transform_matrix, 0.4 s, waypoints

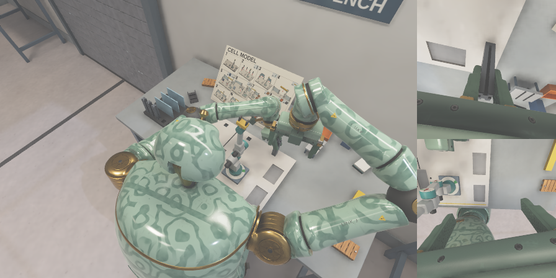R 365 -214 317, -1 0 -100, 0 -100 0, 110. L 528 -173 75, -10 -36 -93, 97 -26 0, 20. Base. Camera -62 -183 909, 49 29 -82, 43 -90 -7
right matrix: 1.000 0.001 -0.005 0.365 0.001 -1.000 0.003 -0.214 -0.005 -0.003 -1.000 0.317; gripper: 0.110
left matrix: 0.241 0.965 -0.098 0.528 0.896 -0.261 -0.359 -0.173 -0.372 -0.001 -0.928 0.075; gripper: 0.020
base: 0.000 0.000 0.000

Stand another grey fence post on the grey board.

right matrix: 1.000 0.000 -0.001 0.365 0.000 -1.000 0.000 -0.214 -0.001 0.000 -1.000 0.316
left matrix: 0.241 0.965 -0.099 0.529 0.896 -0.261 -0.359 -0.173 -0.372 -0.002 -0.928 0.064; gripper: 0.014
